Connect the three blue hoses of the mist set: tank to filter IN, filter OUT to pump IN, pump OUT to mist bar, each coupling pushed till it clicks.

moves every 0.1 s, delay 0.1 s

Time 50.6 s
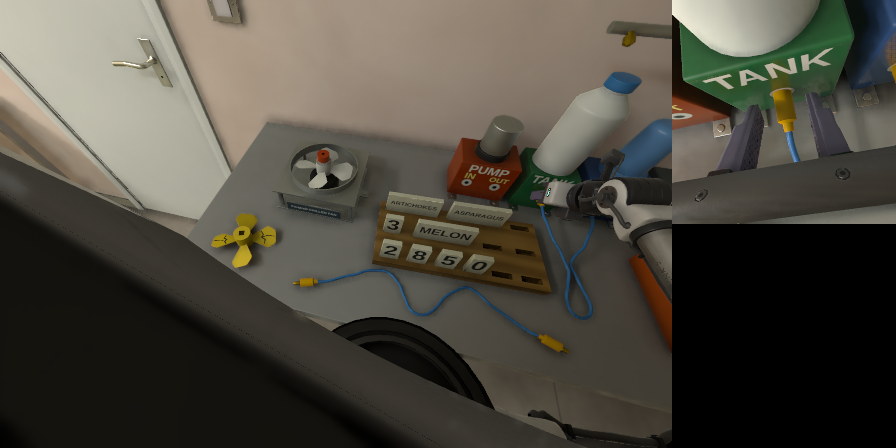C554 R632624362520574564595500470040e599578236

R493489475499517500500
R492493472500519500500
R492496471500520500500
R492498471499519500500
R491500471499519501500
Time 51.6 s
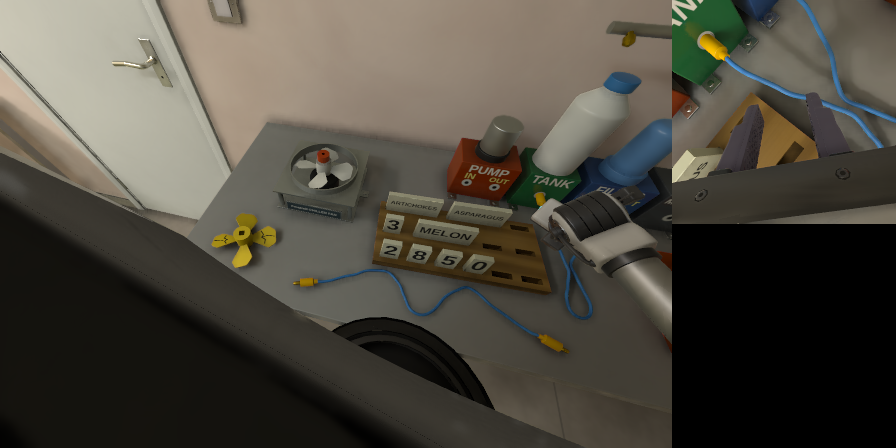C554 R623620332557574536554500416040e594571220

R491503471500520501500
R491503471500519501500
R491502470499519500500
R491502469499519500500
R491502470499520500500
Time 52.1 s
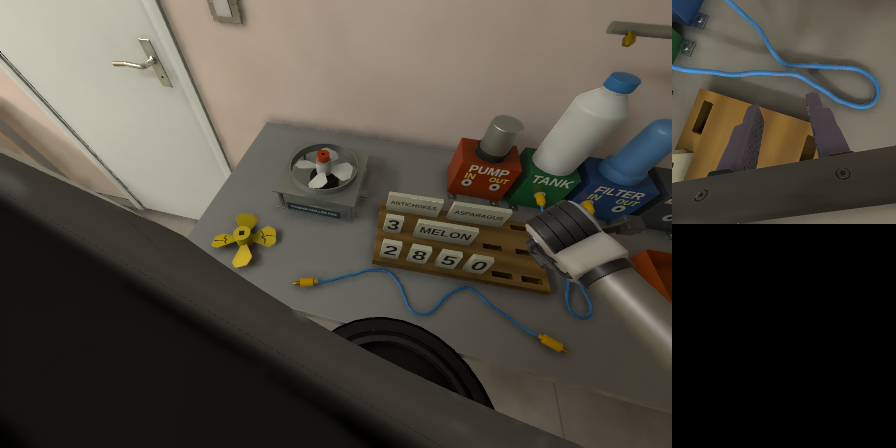C554 R618622316565574515522500402040e593572218

R490503470499520500500
R490503471499519500500
R491503470499519500500e499490501
R490503469500520500500e498475501
R490502469500520500500e497468501
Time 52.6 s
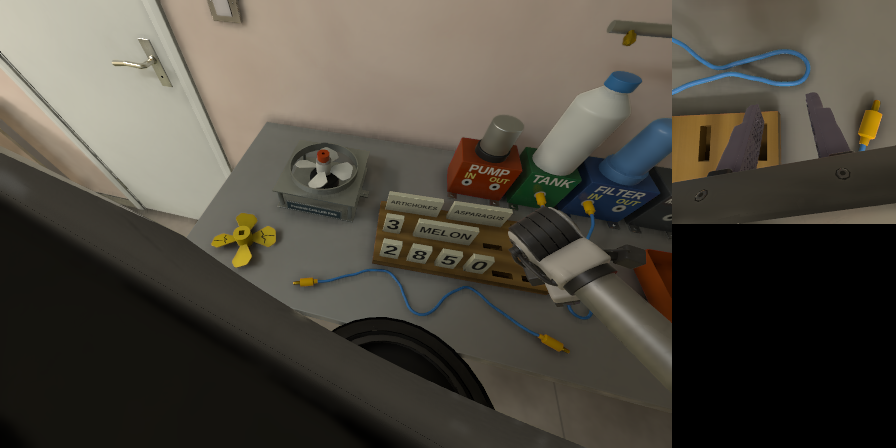C554 R613623301567574491487500401040e593567218

R490501469499520500500e496465503
R490502469499520501500e494464505
R490502471499519501500e494471503
R491502473500518500500e496486499
R493502479500514500500
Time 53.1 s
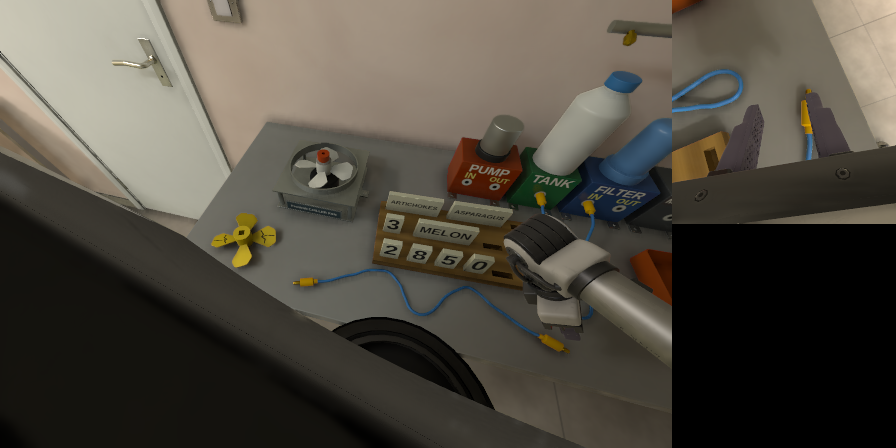C554 R608624285560574470455500411040e590553219

R496501487500509500500
R498501494
hold
hold
hold
R501506501500501501500
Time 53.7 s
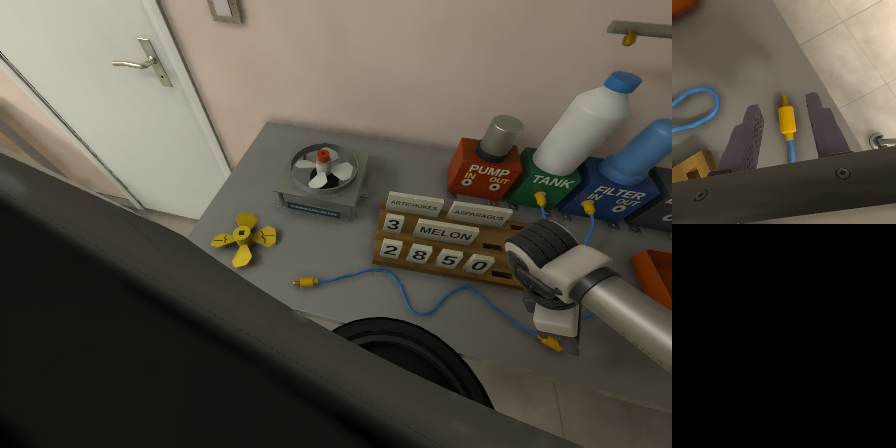C554 R607624282557574465448500415040e590554218

R502513501500502501500
R502522502500503500500e507509510
R502527501500504500500e506499518
R501525501e505498516
R500518500
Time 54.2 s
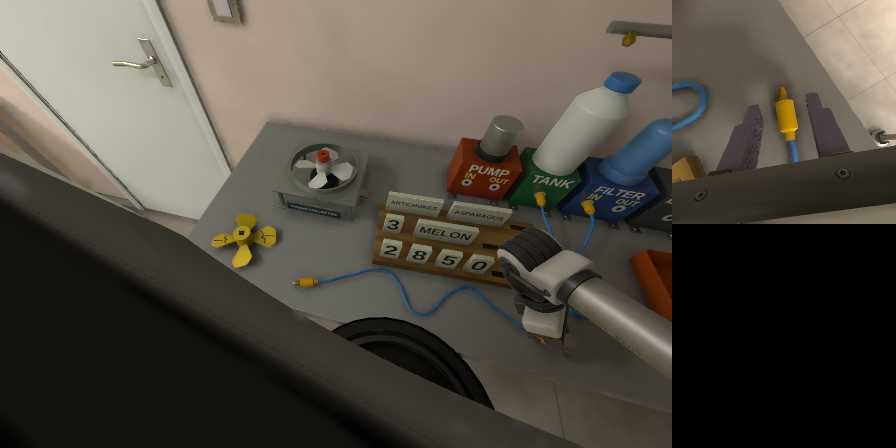C554 R608635283555574462443500418040e593555223

R499509500500500500500
hold
hold
R500500500
R500500500500500500460
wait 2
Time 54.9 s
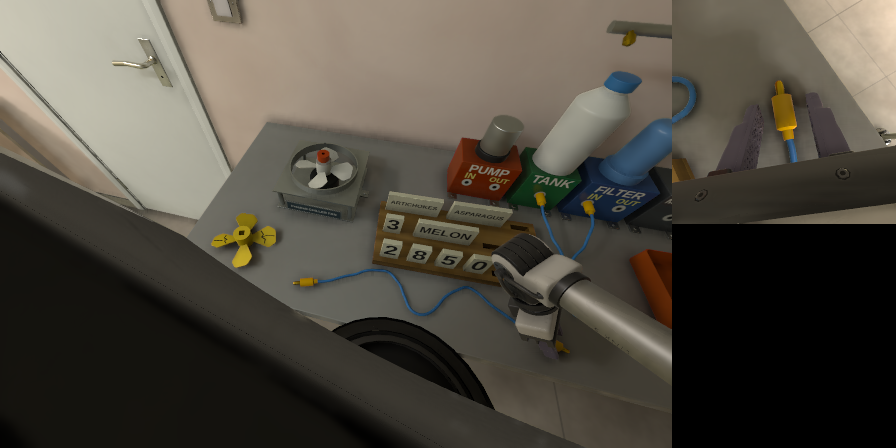C554 R608637283555574462443500418039e593557224

hold
hold
hold
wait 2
R500494500500498500500
R501487501500495500500
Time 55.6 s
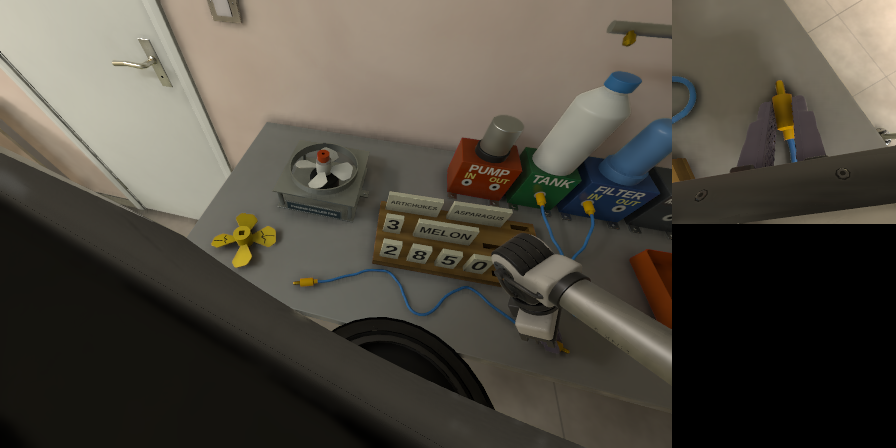C554 R608637283555574463444500417016e593556224

R505479504500490500500
R510475507500485500500
R518477512500482500500
R523482518501480500500e491496483
R527490521501480500500e496512483
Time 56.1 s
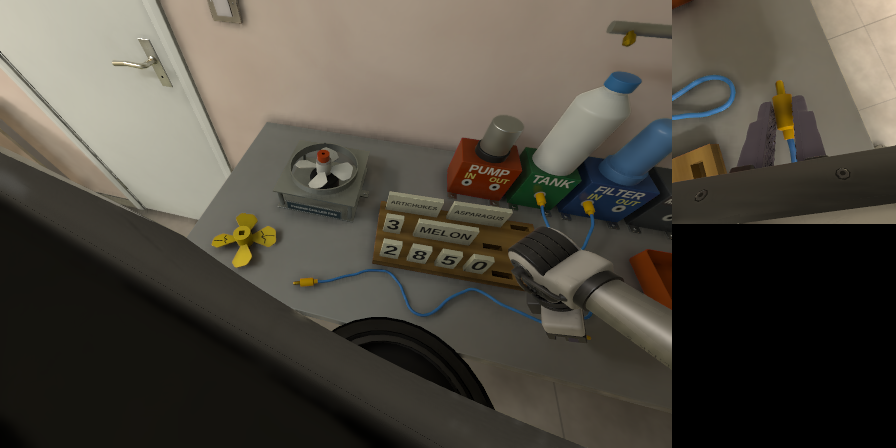C554 R615626288563574478468500405016e588548217

R529496522501480500500
R530499522501480500500
R529500522501480499500
R529501522501480499500
R529501523500480500500
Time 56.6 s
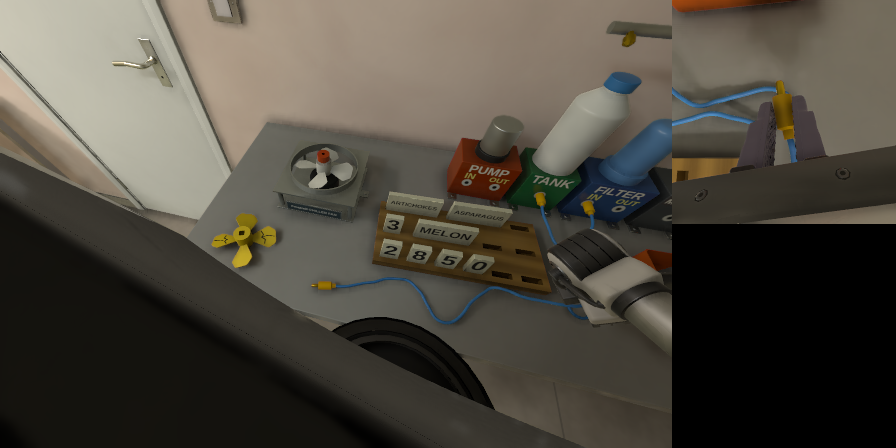C554 R630625299567574502503500400016e587552212

R528500524500479500500
R527500524501479500500
R527499523501480500500e501503501
R528499524501480500500e502500504
R527498525501480500500
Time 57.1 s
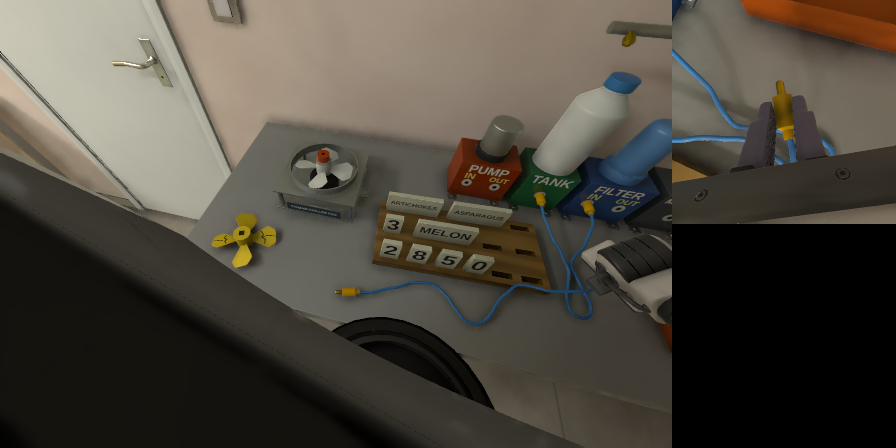C554 R644624311562574525539500408016e587554212

R527498524501480500500
R526497524501480500500
R526497525501480500500
R526496525500480499500
R527496525500480499500
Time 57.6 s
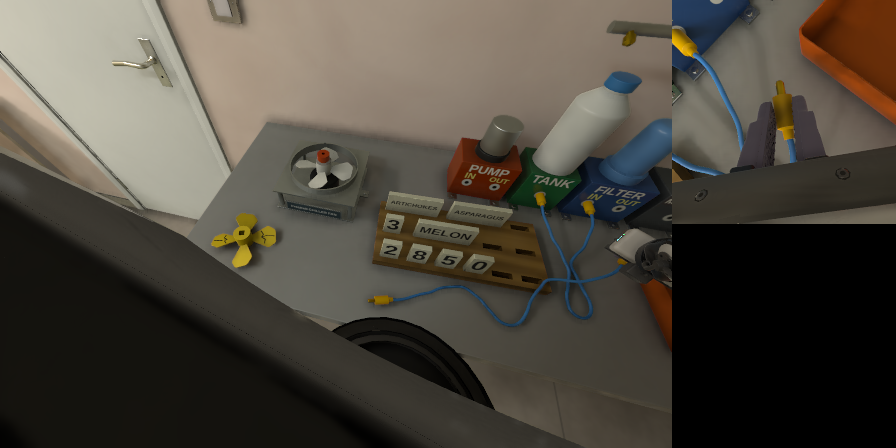C554 R658623324548575546569500427016e591556219

R526497525501480499500
R525499526501480499500
R523501528500480499500
R521504529500480499500
R517507529500481499500
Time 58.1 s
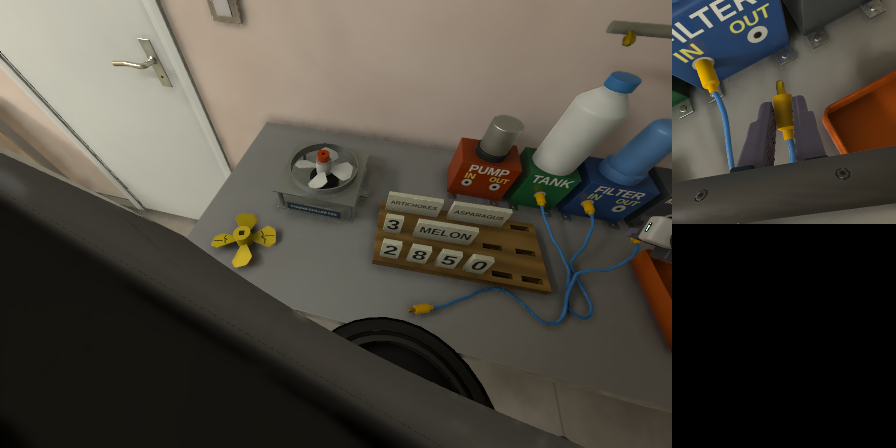C554 R670623338529574560590501456016e598571232

R513509528500482499500
R508509523500487499500
R504508516500494499500
R502504507500498499500
R501501502
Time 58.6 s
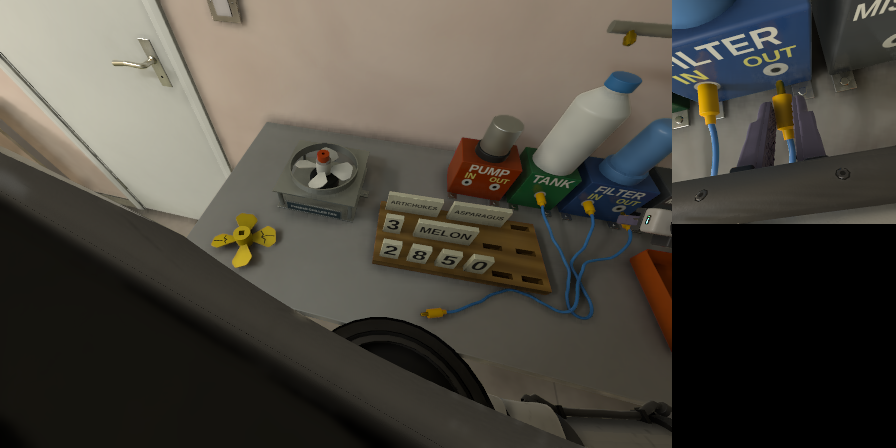C554 R674628348517574565597500474016e600580246

hold
hold
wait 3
R500500503500499500500
R501500507
R501500510500499500500
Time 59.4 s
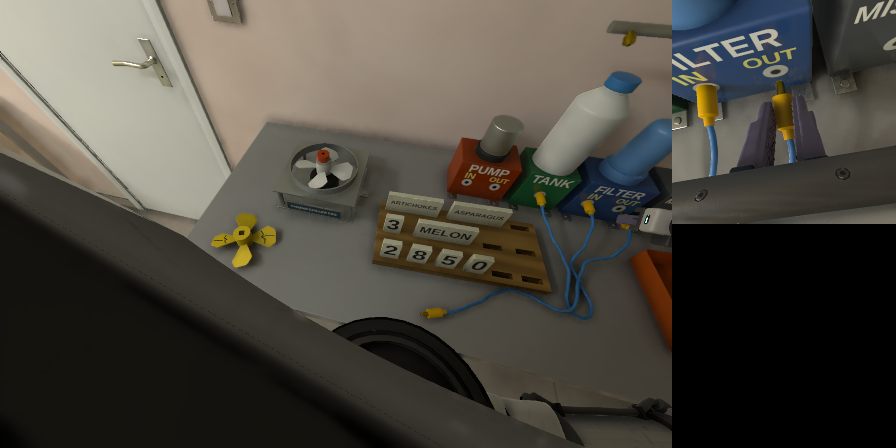C554 R674628349517574565597500475016e600581248

R502500510
R503499511
R503499511501500499500
R504499513502500499500
R504499512
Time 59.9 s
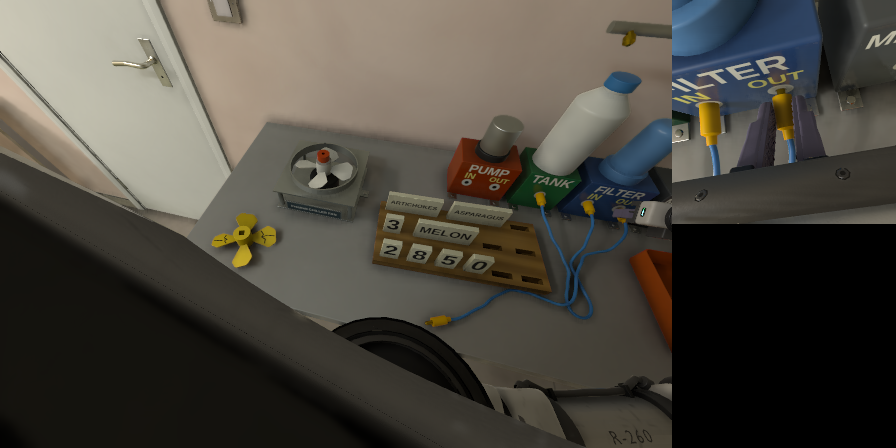C554 R675628354516574565597500476016e600581254

R503499511
R503499509
hold
R503499508503501498500
hold
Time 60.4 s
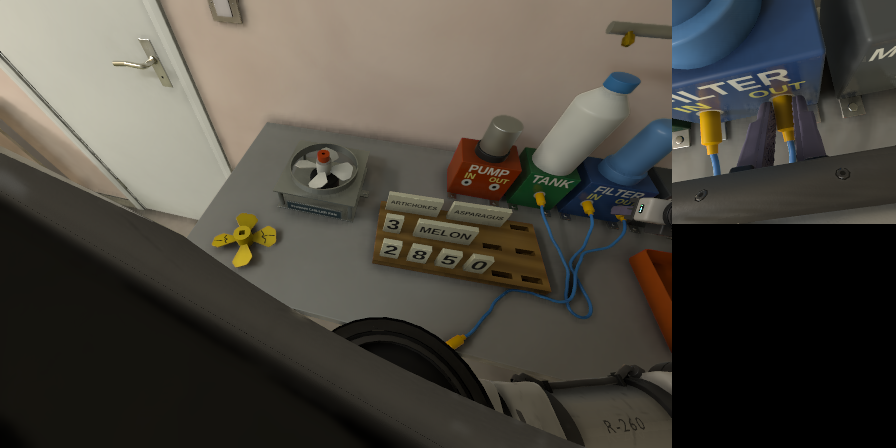C554 R676628355516575565597501476016e600581256

hold
R502499505501500499500
R501499502500500500500
R500499500
R500499498
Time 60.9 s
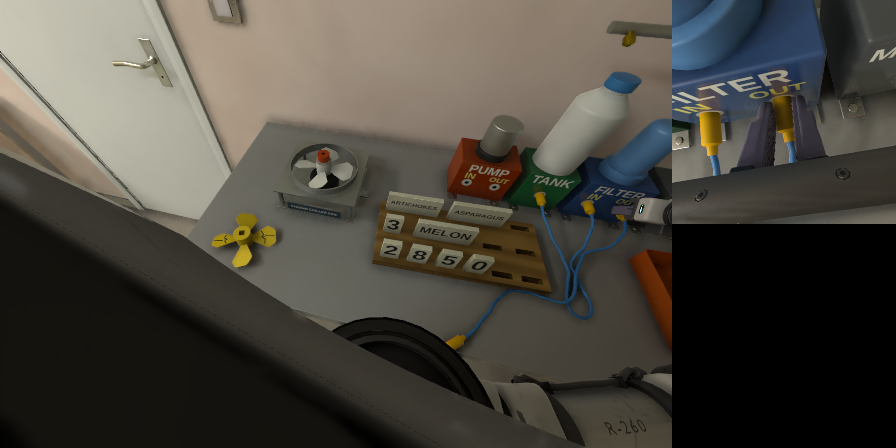C554 R676628355516575565597501476016e600581255

hold
hold
R500499498500500500524
hold
hold
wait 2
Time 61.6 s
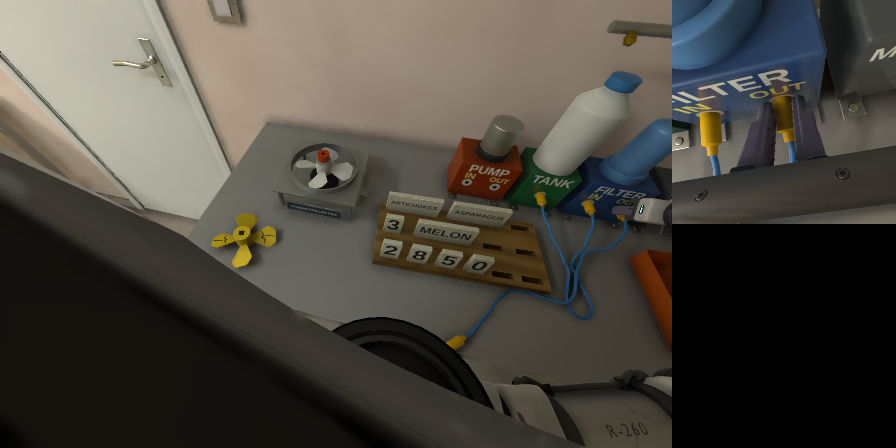C554 R676628355516574565597500475024e600581254

hold
hold
hold
hold
R499494498499499500500
R496488495499497500500
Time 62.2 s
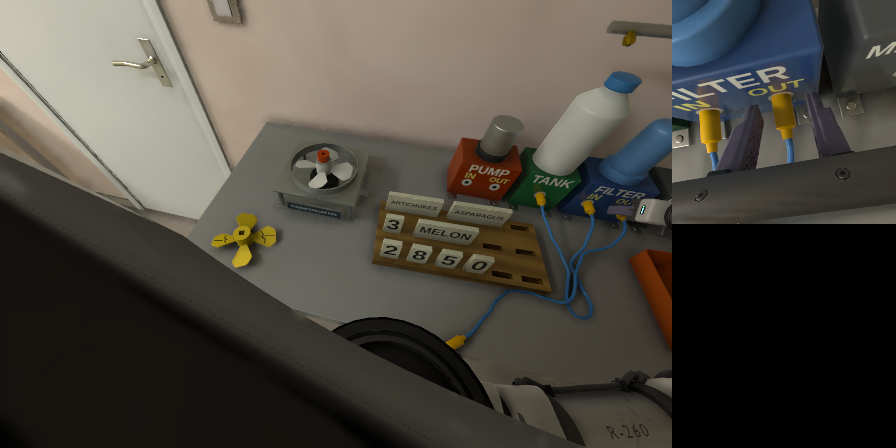C554 R675627354516574565597500476040e600580254

R488483489499491500500
R480484484499485500500
R473488480499482500500
R468493480499481501500
R465497480499481501500
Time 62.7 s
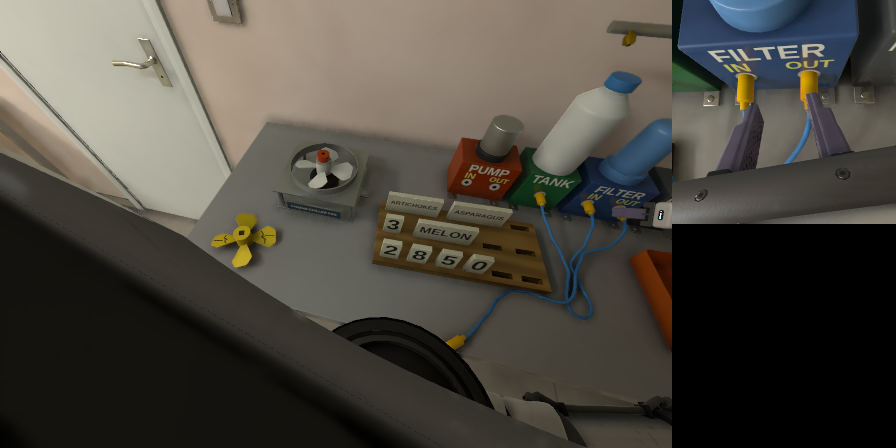C554 R665620346500576566600500500040e600579244

R464500480499481500500
R464502480499481500500
R464502480498480500500
R465502480498480500500
R464503480499480500500
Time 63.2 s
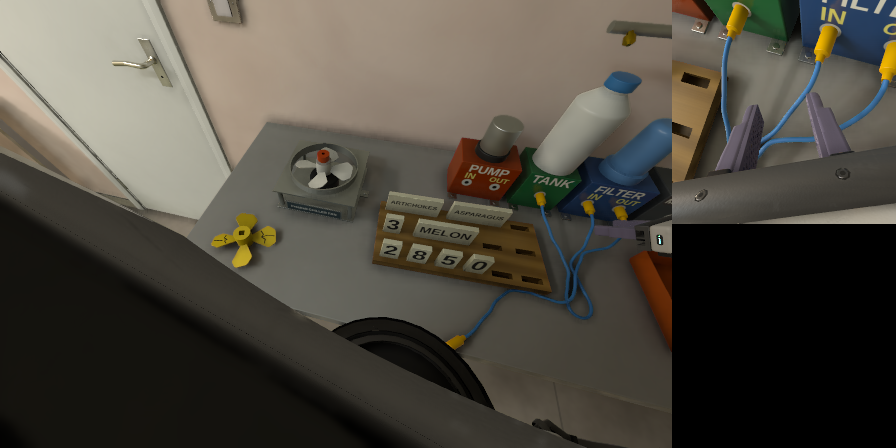C554 R646620335479577560594499534040e598581233

R464503479499481501500
R465502479498481500500
R465502480498481500500
R464502480499480500500
R464502479499480500500e496499487
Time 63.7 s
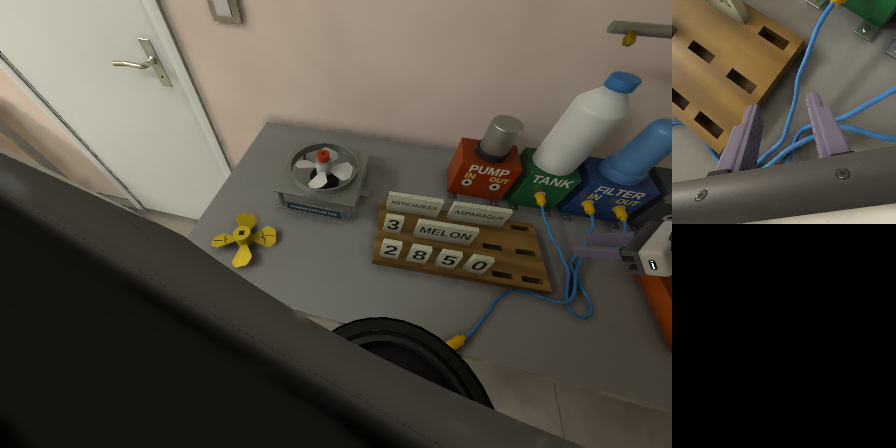C554 R628621325461579548577499564040e596583225

R465502479499480500500
R465502479499481500500
R465502480499481499500
R465502479499481499500
R465502479499481499500
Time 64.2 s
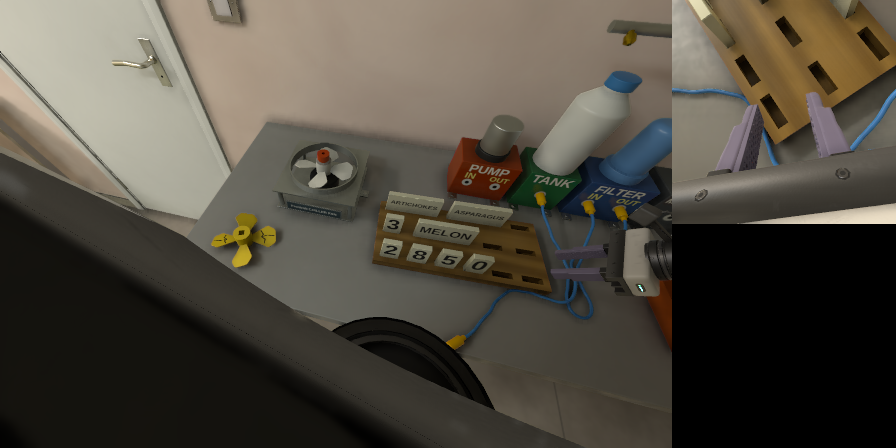C554 R610622314449580530550499586040e593583219

R465502479499481500500
R466502479499480500500
R466502479499480499500
R466501479500481499500
R466501479500481499500
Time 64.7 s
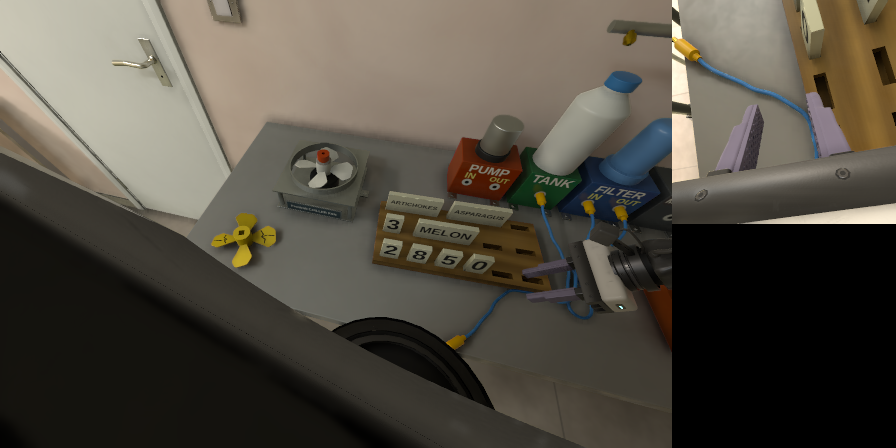C554 R592623303443582510518500598040e591583213

R466501478500481499500e495498490
R466501478500481499500e496491492
R466501478500481499500e496480491
R466502479500481500500e497484494
R466502479500481499500e497488494
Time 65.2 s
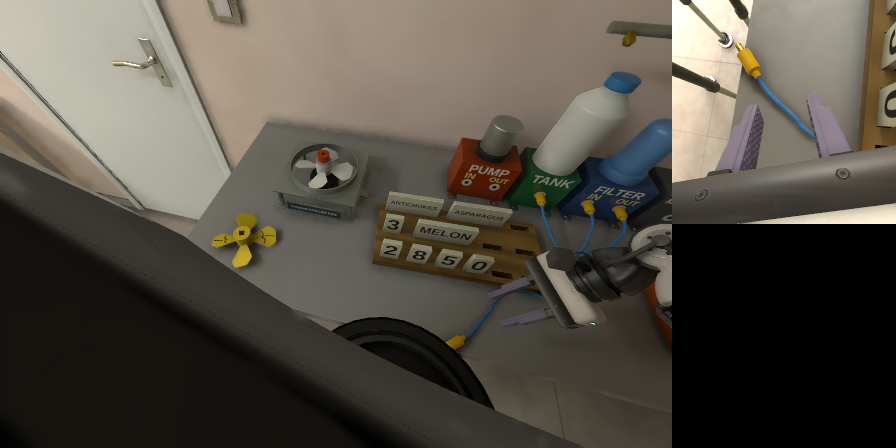C554 R574624292445583491483500599040e589578208

R468502479500482499500e496483493
R470501481500483499500e497479495
R477500486500487500500
R485500491500492500500
R494500495
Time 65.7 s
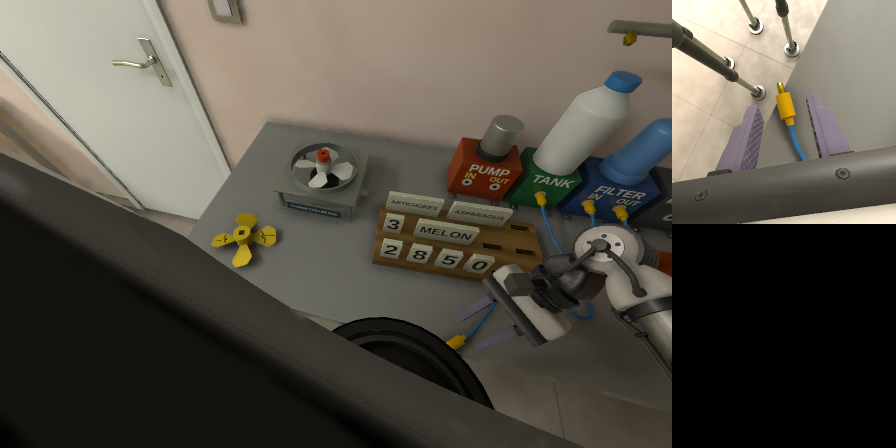C554 R561624283451584477458500591040e587572206

R498500498500499500500
R500500500
hold
hold
hold
R500507500
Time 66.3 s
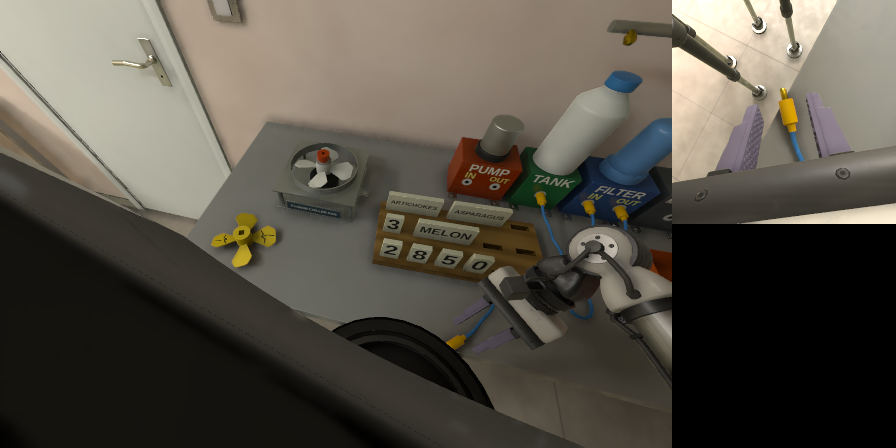C554 R560624283451584477457500590040e587572206

R499514499500499500500
R499523499500497500500
R499529499500497500500
R500526499
R500519499
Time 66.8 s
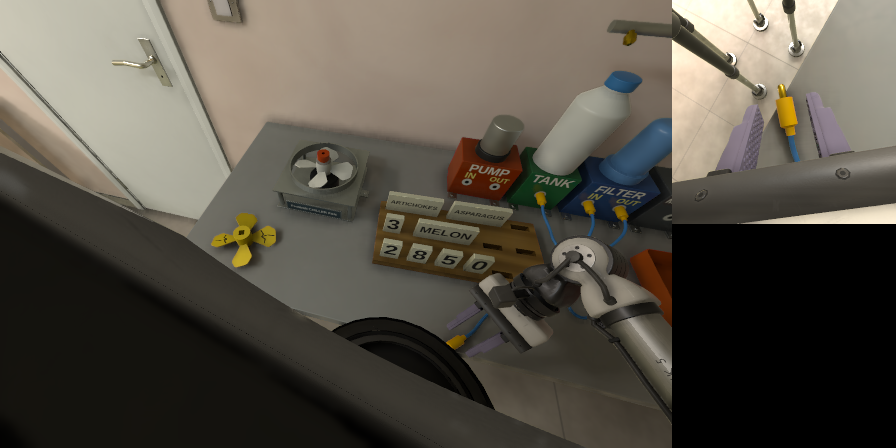C554 R560635282451584475454500589040e588578207

R500509500
R500503500
hold
hold
R500500500500500500460
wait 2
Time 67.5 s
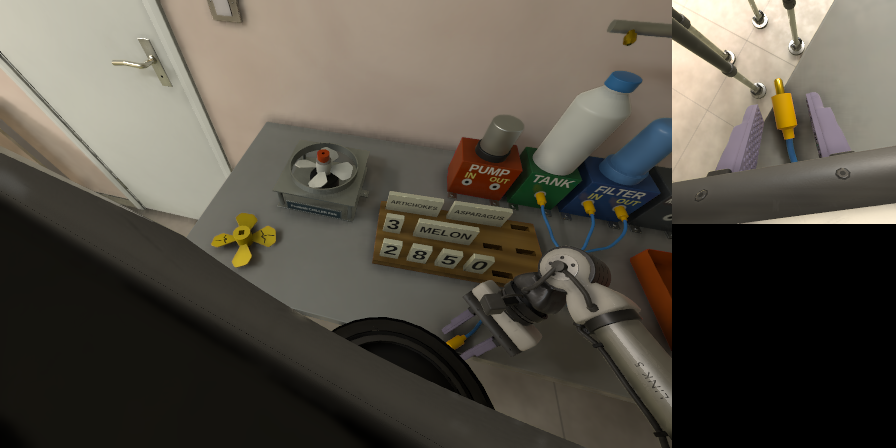C554 R560638282452584475455500589040e588580207

hold
hold
hold
hold
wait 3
R500492500
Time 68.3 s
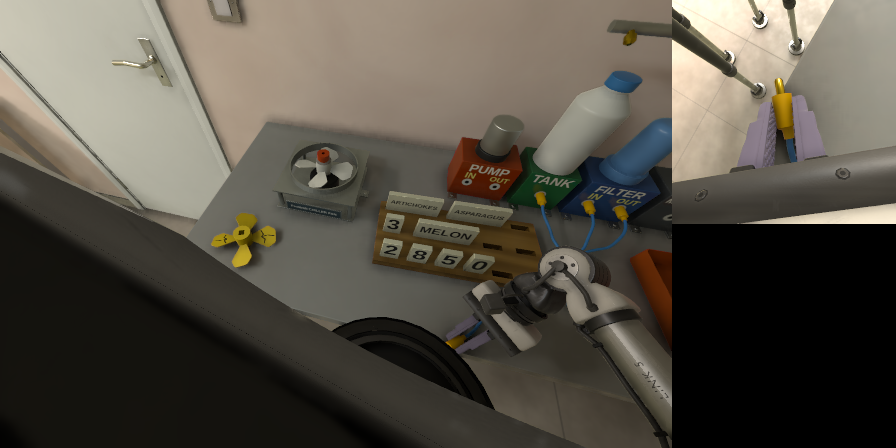C554 R560638282452584475455500589016e588580207

R501483501
R501471504500502500500
R501465507500506500500
R501467510500512500500
R502474512500517501500
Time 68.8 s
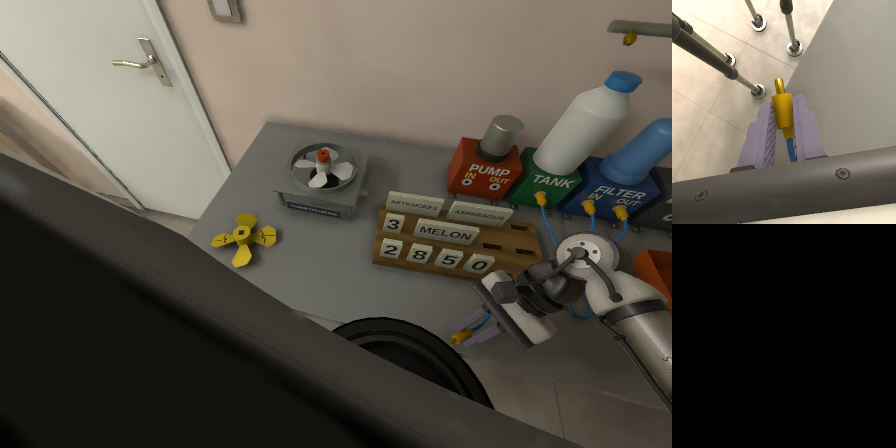C554 R560626284451584478460500591016e587573206

R503479515500519501500e496487495
R503483518500520500500
R503486521499520500500
R504489523500520500500
R504492524500520500500
